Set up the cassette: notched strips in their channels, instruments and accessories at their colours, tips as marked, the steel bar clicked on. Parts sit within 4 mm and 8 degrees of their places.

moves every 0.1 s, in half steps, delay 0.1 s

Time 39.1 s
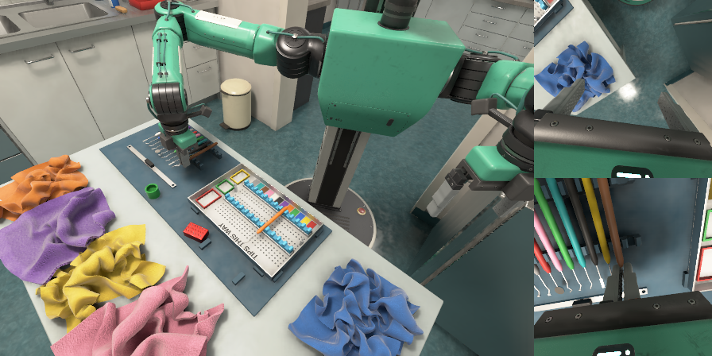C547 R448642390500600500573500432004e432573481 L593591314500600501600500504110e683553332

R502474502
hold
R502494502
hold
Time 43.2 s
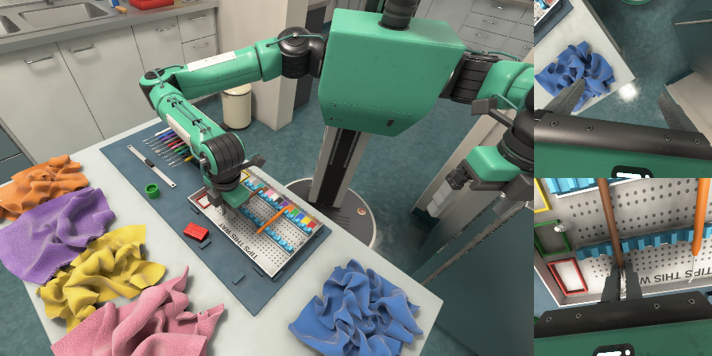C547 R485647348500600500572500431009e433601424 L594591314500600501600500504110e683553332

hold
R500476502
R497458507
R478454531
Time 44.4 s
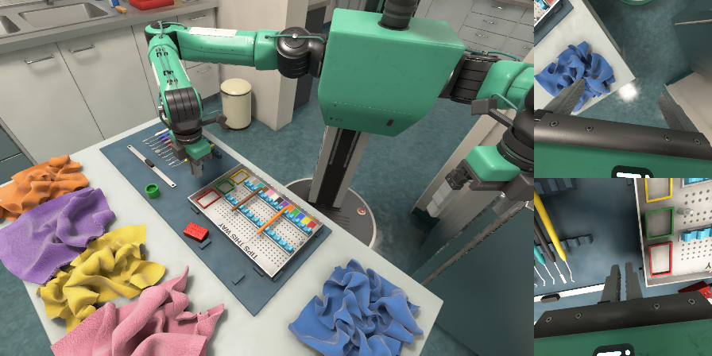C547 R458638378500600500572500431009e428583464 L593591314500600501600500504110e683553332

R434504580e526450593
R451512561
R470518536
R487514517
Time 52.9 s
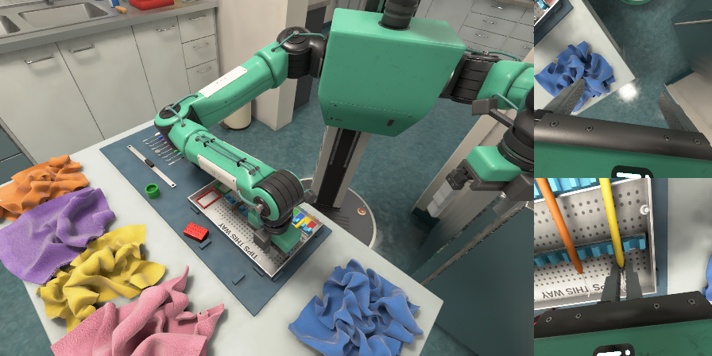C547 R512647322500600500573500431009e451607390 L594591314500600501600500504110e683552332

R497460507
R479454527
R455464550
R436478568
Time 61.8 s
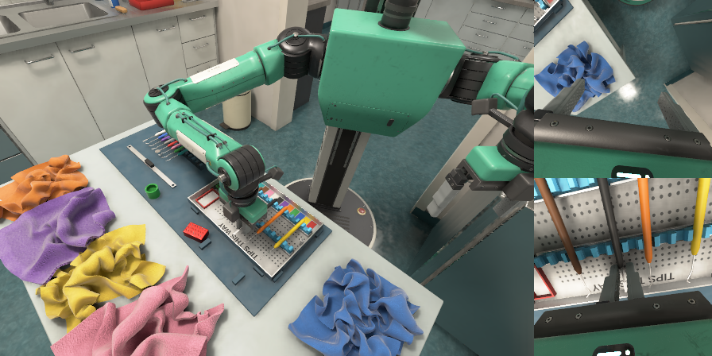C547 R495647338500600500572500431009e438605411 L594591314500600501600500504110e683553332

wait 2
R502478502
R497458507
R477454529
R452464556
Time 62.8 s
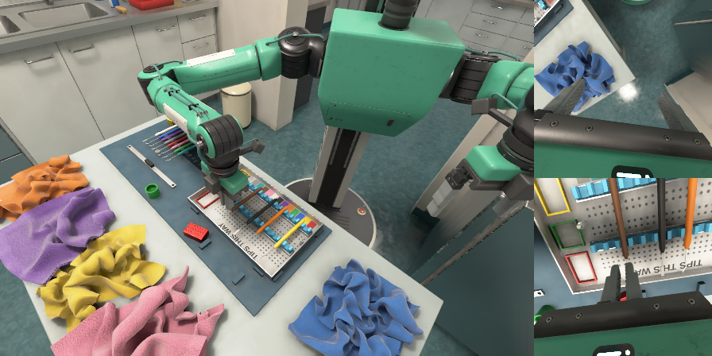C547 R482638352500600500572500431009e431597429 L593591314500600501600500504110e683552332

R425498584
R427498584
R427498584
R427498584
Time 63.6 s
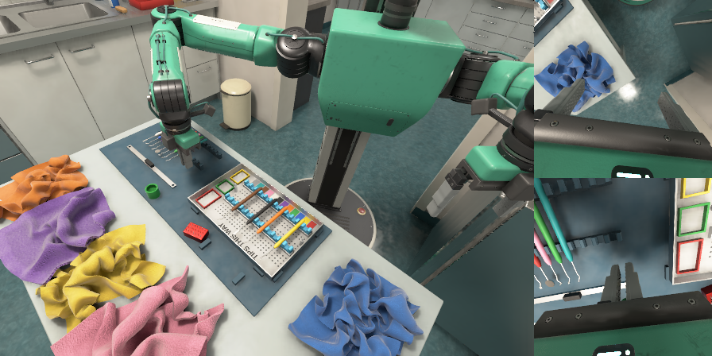C547 R450638387500600500573500431009e432574478 L593591314500600501600500504110e683553332

R448512559500498500500
R469518537
R487514517
hold
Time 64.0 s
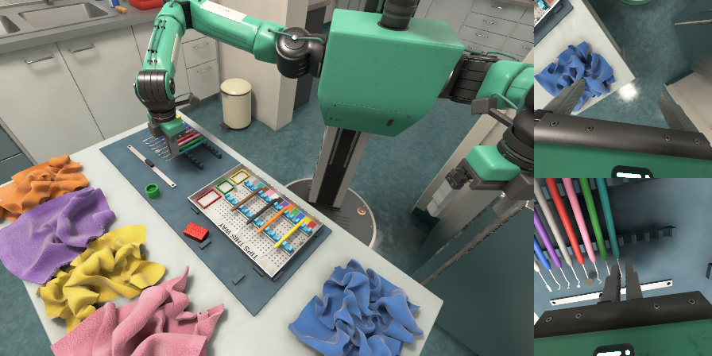C547 R438641400501600500573499432009e437566491 L594591314500600501600500504110e683553332

hold
hold
R500504502500502502500
R500512502
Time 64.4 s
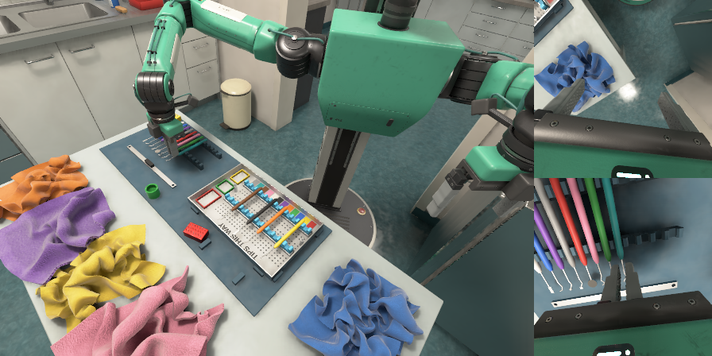C547 R437642400500600500573500432009e437566491 L593591314500600501600500504110e683553332

R500520502
R500524500
R502520502
R502514502
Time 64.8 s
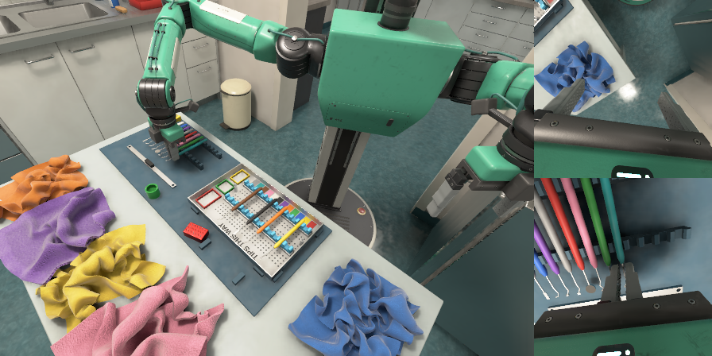C547 R437647400500600500573500431009e437566490 L593591314500600501600500504110e683553332

hold
hold
R502498502500500500497
hold
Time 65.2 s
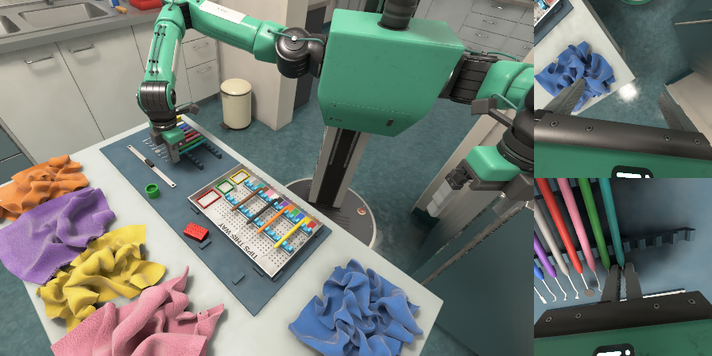C547 R437648400500600500573500431007e437566490 L593591314500600501600500504110e683553332

hold
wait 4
R502494502
R502488502
R502482502
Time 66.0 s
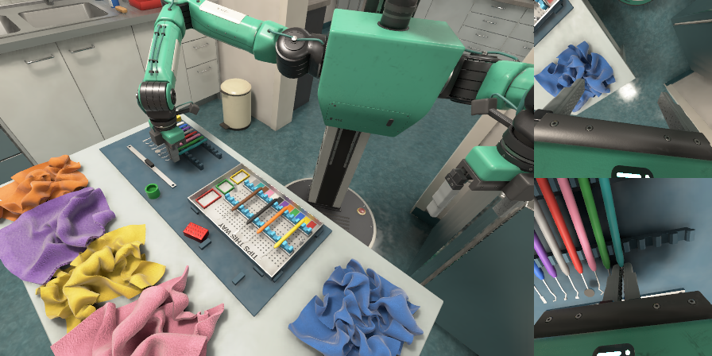C547 R437648400500600500573500431005e437566490 L593591314500600501600499504110e683553332

R502476502
R502470502
R502466502
R502468502
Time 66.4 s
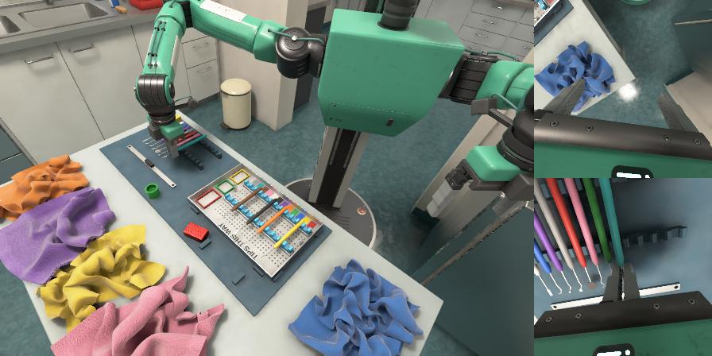C547 R437643401500600500573500431005e437565491 L593591314500600501600500504110e683553332

R502474502
R502484502
hold
hold
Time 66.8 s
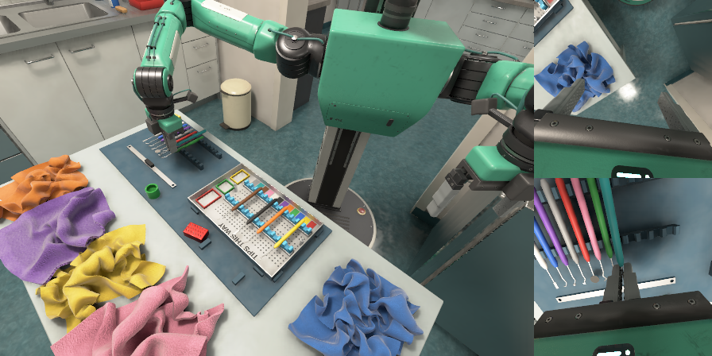C547 R437639401500600500573500431005e438565492 L594591314500600501600500504110e683553332

hold
R516498487
R530498468
R550498445
R566498430
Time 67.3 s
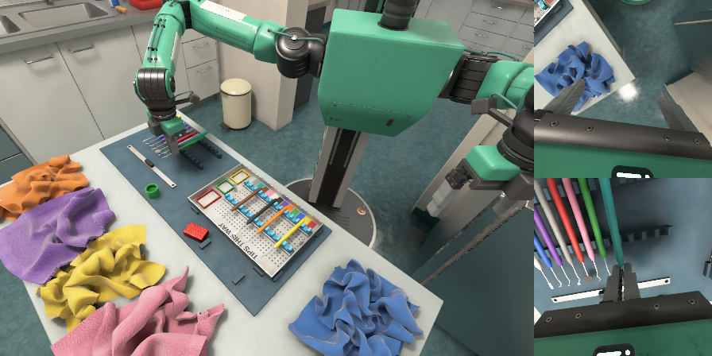C547 R440639397500600500573500431005e436567489 L594591314500600501600500504110e683553332

R572498423
R574498420
R576498418
R576496420e485562383
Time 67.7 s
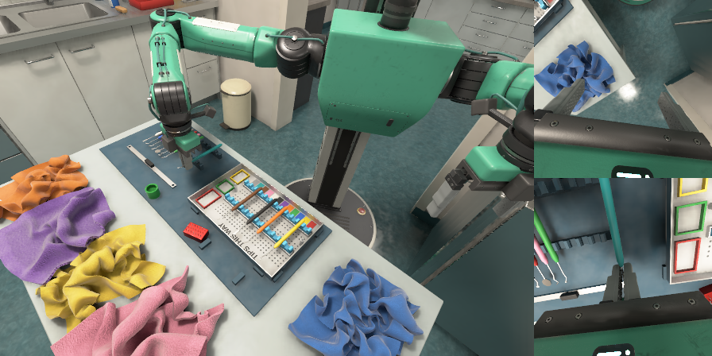C547 R454639381500600501573500431005e429579471 L593591314501600501600499504110e683553332

R574496420500498500500
R574498418
R574502420
R571502425
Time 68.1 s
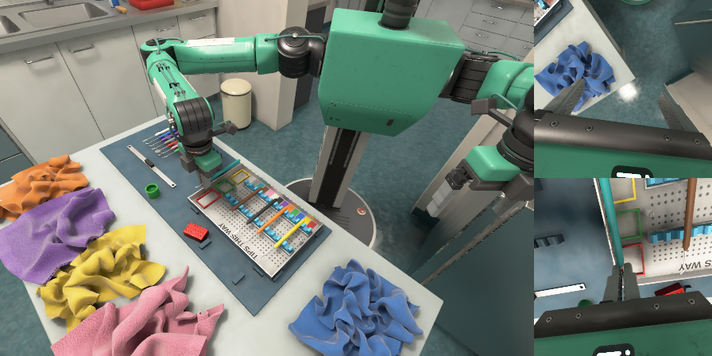C547 R469639364500600501573501432005e428591446 L594591314501600501600499504110e683553332

R552508445
R533514469
R516510487498500500500
hold
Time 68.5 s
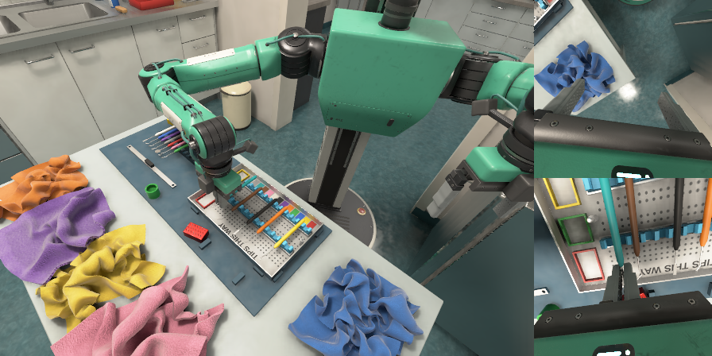C547 R481641351500600501573501432005e431599429 L594591314500600501600500504110e683553332

hold
hold
R502502502
R502508502
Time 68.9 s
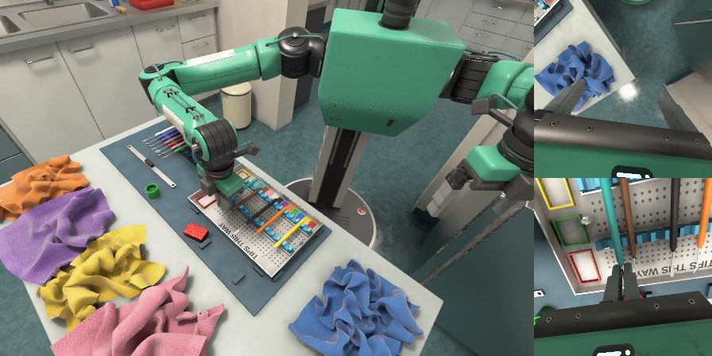C547 R481641351500600500573500432005e431599428 L594591314500600501600500504110e683552332

R502518502
R500522502
R500520502
R502514502
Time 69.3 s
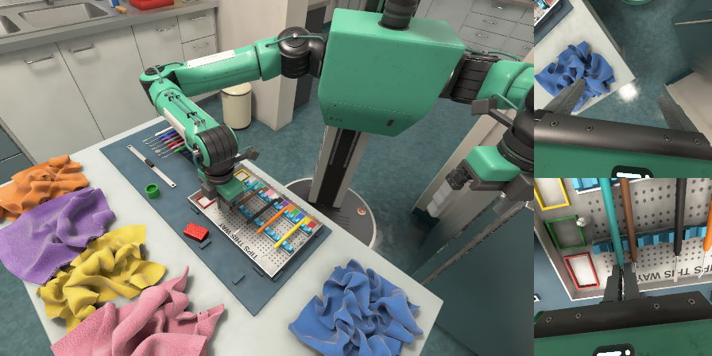C547 R481645351500600500573500432005e431600429 L594591314500600501600500504110e683553332

hold
R502500502500500500510
R502498502498500500505
hold
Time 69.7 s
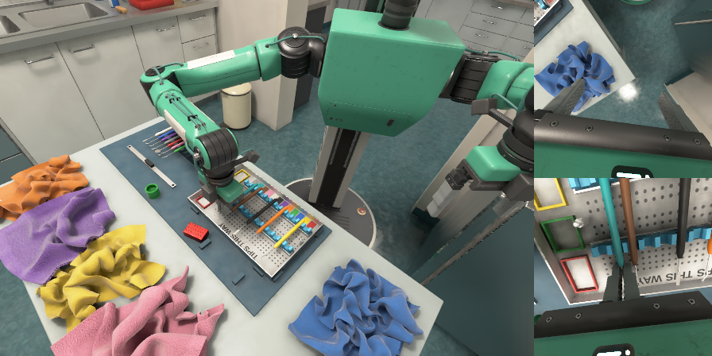C547 R481647351500600500573500432005e432601429 L594591314500600501600500504110e683553332

hold
hold
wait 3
R500478502
R497458505
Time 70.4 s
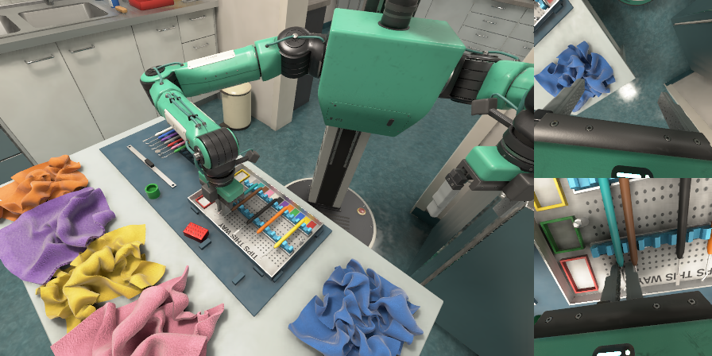C547 R481647351500600499573500432009e431601429 L594591314500600501600500504110e683553332

R477454527
R456464554
R437478576
R431490583502500500500
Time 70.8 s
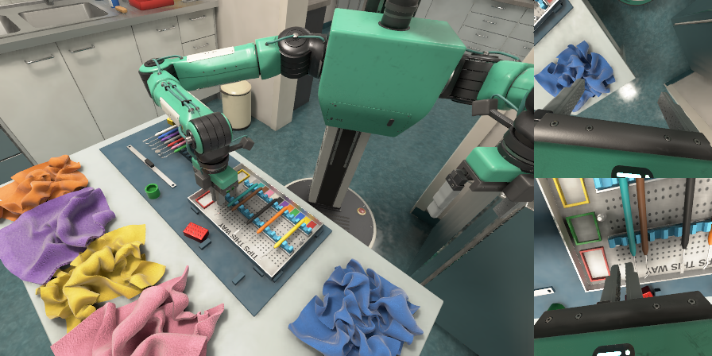C547 R476639356500600499573500432009e429596436 L594591314500600501600500504110e683553332

R429496583
R428498581
R429498583
R429498585
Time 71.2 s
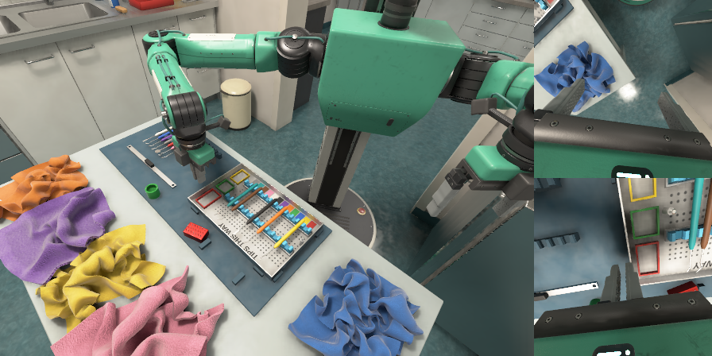C547 R461638373500600500573500432009e428585460 L593591314500600501600500504110e683553332

R429498585e525440597
R429498583
R430500579500502500500
R434504578
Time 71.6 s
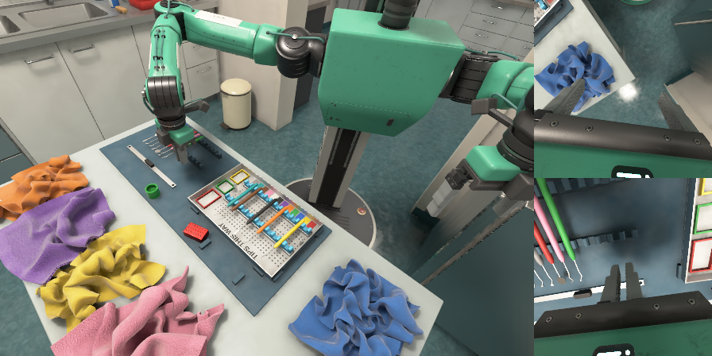C547 R445638391500600500573500432009e433571482 L594591314500600501600500504110e683553332

R450512559
R470520536
R489516514
R497504505
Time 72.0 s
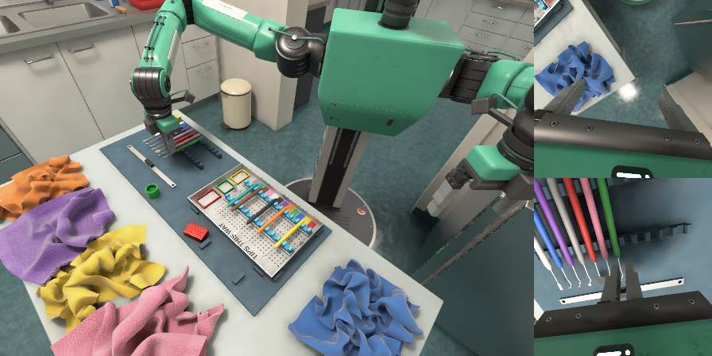C547 R434641403500600500573500431009e439563493 L594591314500600501600500504110e683553332

R502498502
hold
hold
hold
R502504502
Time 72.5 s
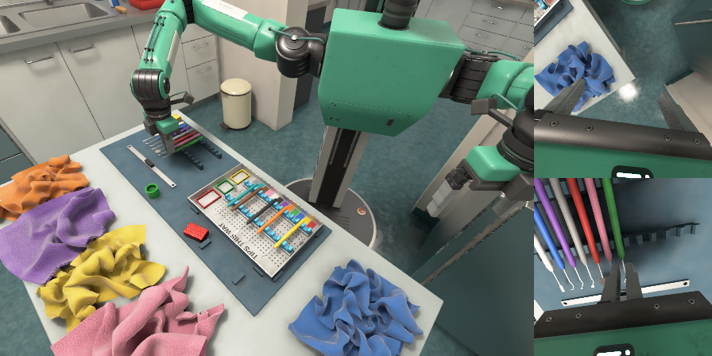C547 R434642404500600500573500431009e439563494 L593591314500600501600500504110e683553332

R504510499
R504518499
R502522502
R500518502
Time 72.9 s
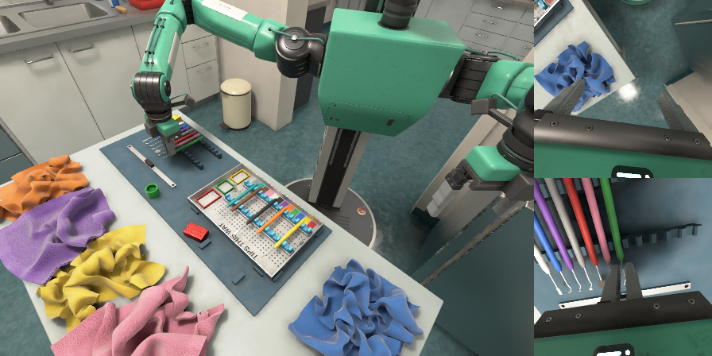C547 R434645404500600501573500431009e438563493 L594591314500600501600500504110e683553332

R502512502
hold
R502500502
hold
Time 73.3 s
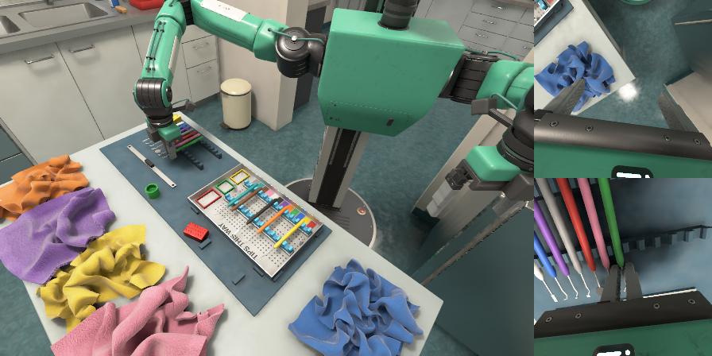C547 R434648404500600501573500431009e438564492 L593591314500600501600500504110e683553332

R502498502500500500497
hold
hold
hold
R502498502500500500497
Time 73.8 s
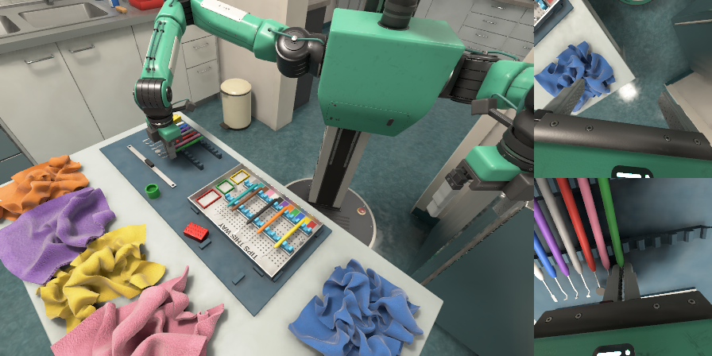C547 R434648404500600501573500431005e438564492 L594591314500600501600500504110e683553332

hold
R502496502
R502492502500500500506
R502486502
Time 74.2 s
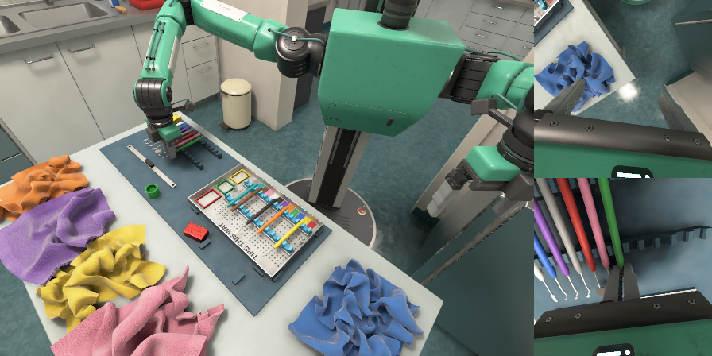C547 R434648404500600501573500431004e438564492 L593591314500600501600500504110e683553332

R502478502
R500472502
R500466502
R502466500e501506506
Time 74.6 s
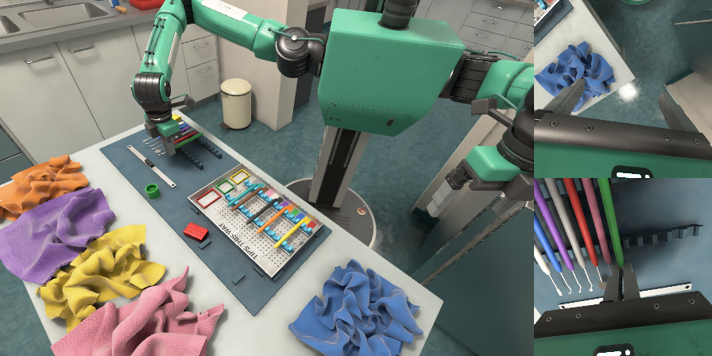C547 R434643404500600501573500431004e439563493 L593591314500600501600499504110e683553332

R502472502
R502480502
hold
hold
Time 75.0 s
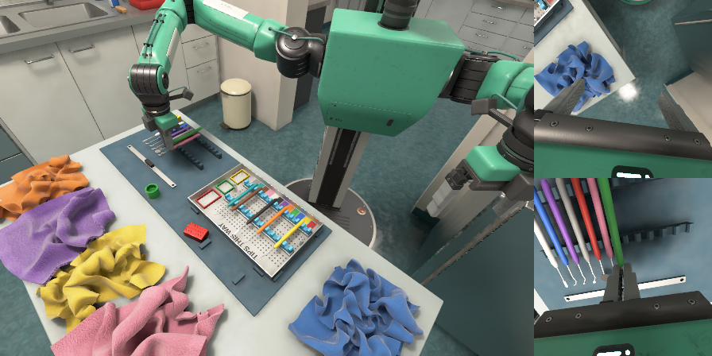C547 R434638404500600501573500431004e439563494 L593591314500600501600500504110e683553332

hold
R518498486
R534498467
R552498445
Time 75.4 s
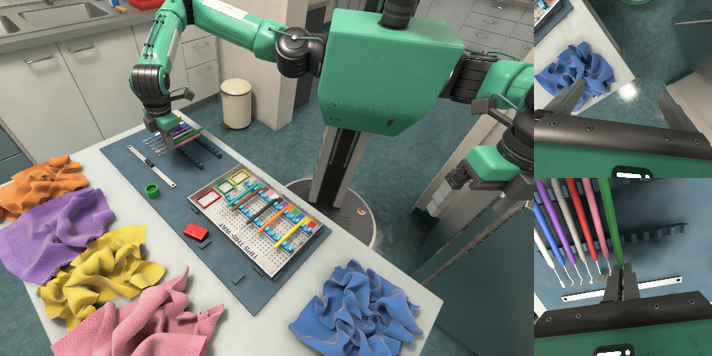C547 R436638402501600501573500431004e439564493 L594591314500600501600500504110e683553332

R568498430
R578498421
R580496419498500500500
R580496419
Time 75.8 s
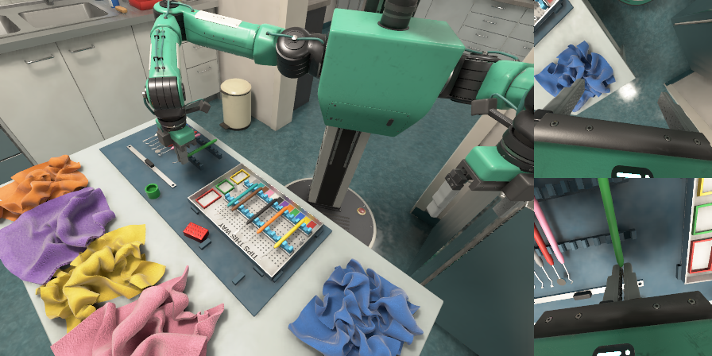C547 R450639387500600501573500431004e432573480 L593591314501600501600499504110e683553332

R580498419
R580498419
R578498419e498562376
R578498421e506552376
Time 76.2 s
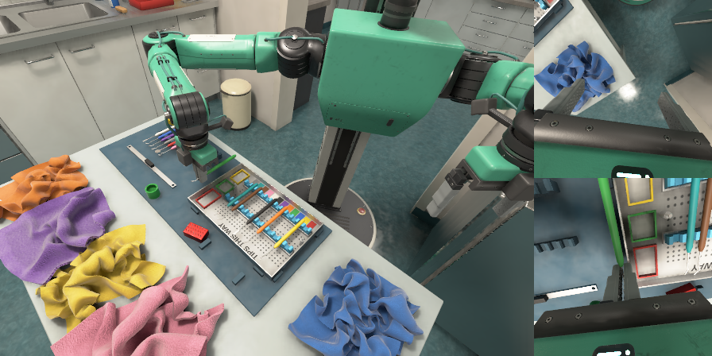C547 R466638369500600500573500431004e428587457 L593591314501600501600499504110e683553332

R578496421e516546375
R580498419e524544375
R578498421
R578498421
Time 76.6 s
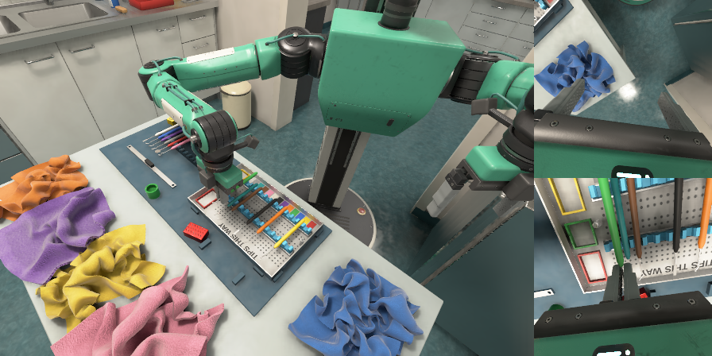C547 R483638352500600500573500431004e430597431 L594591314501600501600499504110e683552332

R578498419
R578498421
R573502426e548502403
R556510444e535488430
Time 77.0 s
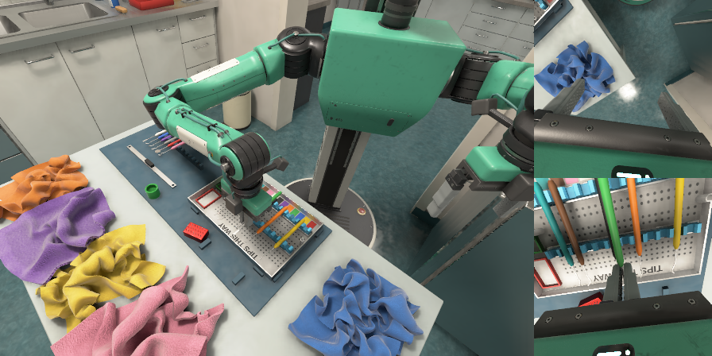C547 R499639335500600501573500431004e440604407 L594591314501600501600499504110e683552332

R534514467e522492459
R516510487498500500500e513502481
Re505502493
hold
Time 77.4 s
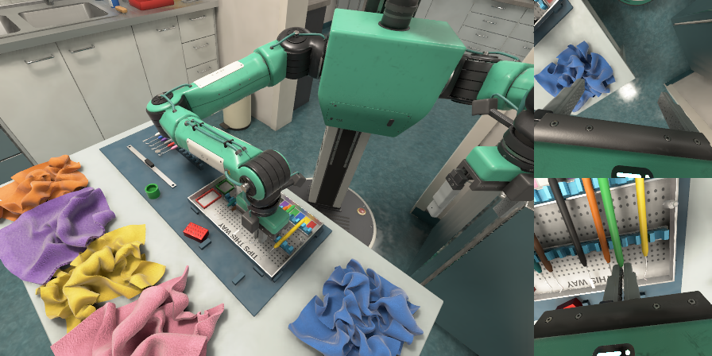C547 R506641328499600500573500431004e445602397 L594591314500600501600500504110e683553332

hold
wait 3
R498500502
hold
R500498502
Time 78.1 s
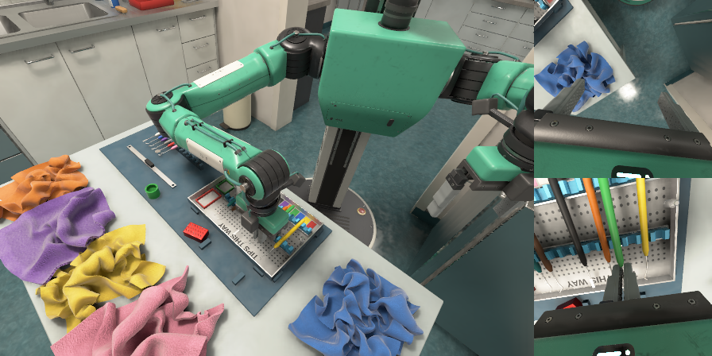C547 R505641328500600500573500431004e445602397 L594591314500600501600500504110e683553332

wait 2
R502502502
R500510502
R500518502
R500524502
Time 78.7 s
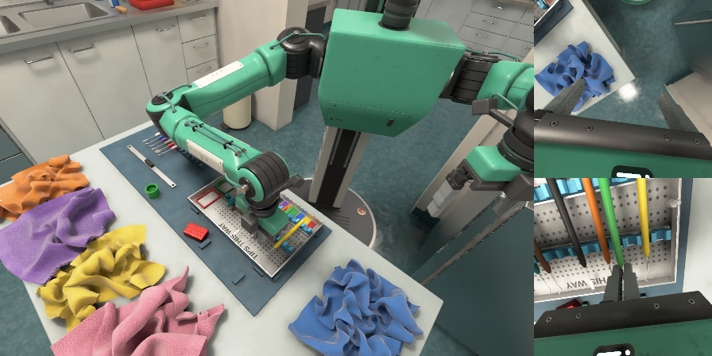C547 R505643328500600500573500431004e445603397 L594591314500600501600500504110e683553332

R500522502
R500514502
hold
R502500502500500500510
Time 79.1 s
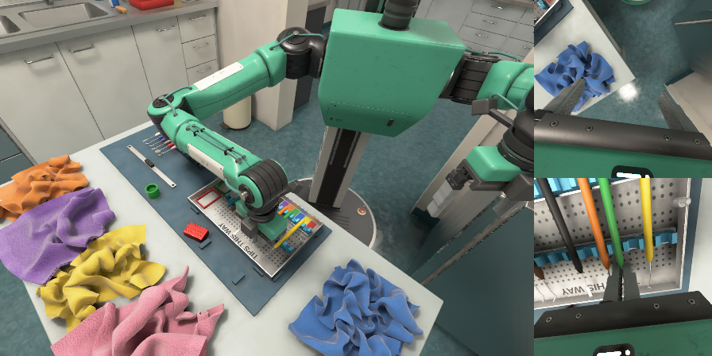C547 R505647328500600500573500431004e445605398 L594591314500600501600500504110e683553332

R502498502500500500505
hold
hold
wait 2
R500478502
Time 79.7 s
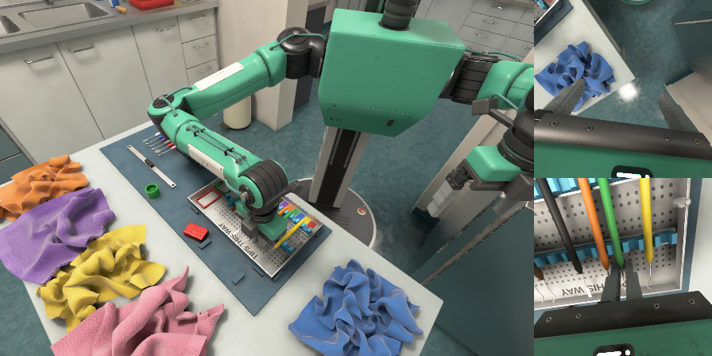C547 R505647328500600500573500431009e445605398 L594591314500600501600500504110e683553332

R497458505
R475454527
R450464557
R433478574
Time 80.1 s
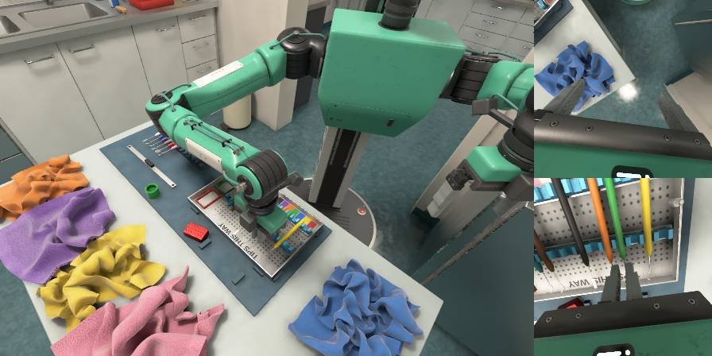C547 R503641330500600500573500431009e443602399 L594591314500600501600500504110e683553332

R424492582
R423500584e456476607
R424500582e461472612
R425498584e469466612
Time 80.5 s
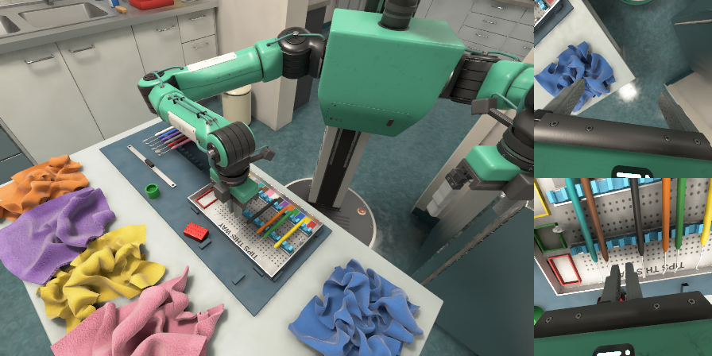C547 R488638346500600500573500431009e433598420 L593591314500600501600500504110e683553332

R425498584
R424498582
R425498584
R425498584
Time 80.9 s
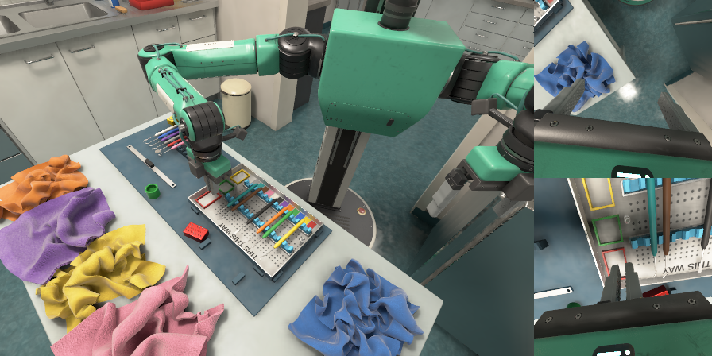C547 R471638364500600500573500431009e428590446 L594591314500600501600500504110e683553332

R425498584
R426498582
R426498582
R424496582
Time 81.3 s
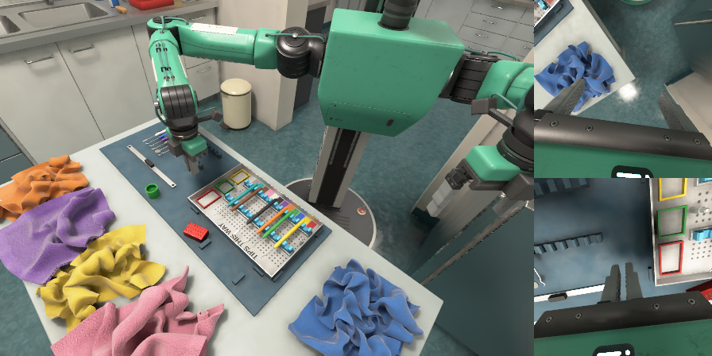C547 R455639381500600500573500431009e429579471 L593591314500600501600500504110e683553332

R424498582
R426500582e535460577
R430502577
R446512559
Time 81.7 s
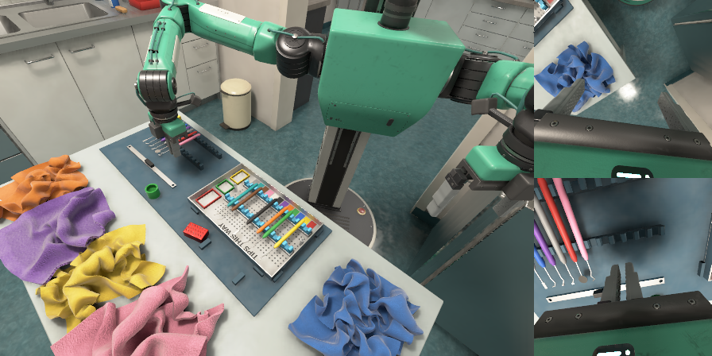C547 R439639398500600500573500431009e437568490 L594591314500600501600500504110e683553332

R470520536
R489516516
R497504505
R500498500500500500500
